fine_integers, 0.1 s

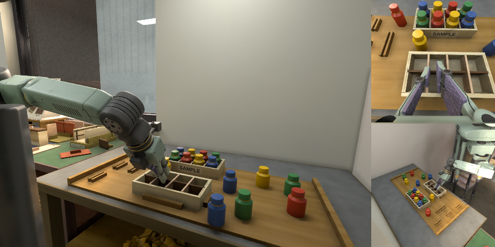R 435 -395 68, 41 -47 -78, -75 -66 0, 14. Base. Camera -75 -218 310, 88 -44 -17, -45 -89 2
43549,-39531,6814,24873,-11321,8737,1368,0,0,0

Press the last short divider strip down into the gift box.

43549,-39631,5814,24914,-11329,8598,1400,6,-9,0
